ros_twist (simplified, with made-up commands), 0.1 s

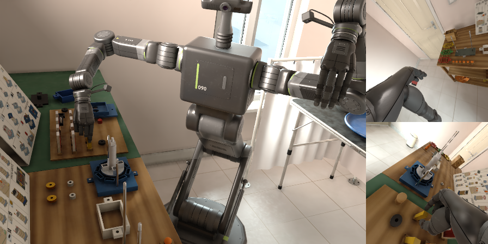R 364 -391 70, 0 0 -100, 75 67 1, 14, tips 15 26 124, 15 67 125, 6 43 74, -10 40 66, -22 40 59. L 419 395 478, 0 0 -100, -100 0 0, 96, tips 15 12 123, 21 -106 124, 4 -106 125, -13 -107 122, -28 -104 102. Base. Camera 1345 381 816, -82 -32 -47, -40 91 8

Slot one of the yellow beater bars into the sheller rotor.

right_twist: {linear: {x: 0.000, y: 0.000, z: 0.000}, angular: {x: 0.00, y: 0.00, z: 0.00}}
right_gripper: {position: 0.014}
right_thumb: {thumb_x: 0.000, thumb_y: 0.000, thumb_z: 0.000}
right_index: {index_x: 0.000, index_y: 0.000, index_z: 0.000}
right_middle: {middle_x: 0.000, middle_y: 0.000, middle_z: 0.000}
right_ring: {ring_x: 0.000, ring_y: 0.000, ring_z: 0.000}
right_little: {little_x: 0.000, little_y: 0.000, little_z: 0.000}
left_twist: {linear: {x: 0.000, y: 0.000, z: 0.000}, angular: {x: 0.00, y: 0.00, z: 0.00}}
left_gripper: {position: 0.096}
left_thumb: {thumb_x: 0.000, thumb_y: 0.000, thumb_z: 0.000}
left_index: {index_x: 0.000, index_y: 0.000, index_z: 0.000}
left_middle: {middle_x: 0.000, middle_y: 0.000, middle_z: 0.000}
left_ring: {ring_x: 0.000, ring_y: 0.000, ring_z: 0.000}
left_little: {little_x: 0.000, little_y: 0.000, little_z: 0.000}
cmd_vel: {linear: {x: 0.000, y: 0.000}, angular: {z: 0.00}}
